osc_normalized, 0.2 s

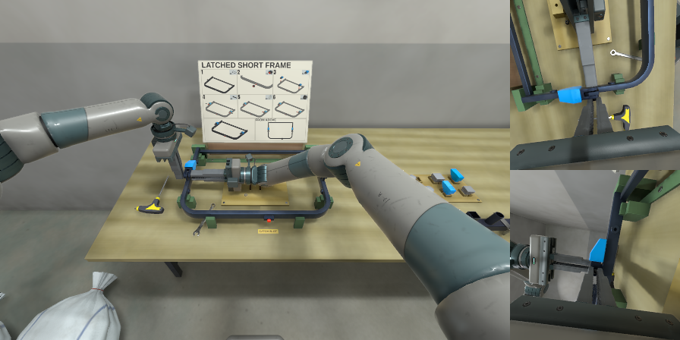R 660 218 83, 0 100 0, 0 0 -100, 9. L 660 272 89, 0 1 -100, -100 0 0, 8. Base. Head 0 45. Camera 138 2 638, 70 0 -71, 0 -100 0

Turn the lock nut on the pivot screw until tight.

[0.000, 0.000, 0.000, 0.000, 0.000, 0.000, 1.00, 0.000, 0.000, 0.000, 0.000, 0.000, 0.000, 1.00, 0.000, 0.000, 0.000, 0.000, 0.000]
